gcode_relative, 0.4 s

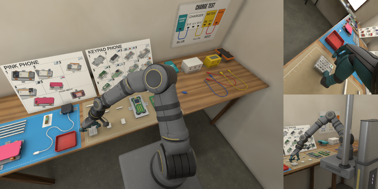R 369 300 27, 0 -1 -100, 0 100 -1, 29, tips 13 11 91, 13 68 91, 6 37 63. Base. Camera 11 134 692, 59 -21 -78, -33 -94 0

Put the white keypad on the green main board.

G91 G1 X0.2 Y-0.8 Z-6.9 A0.0 B0.0 C0.0 S28.8
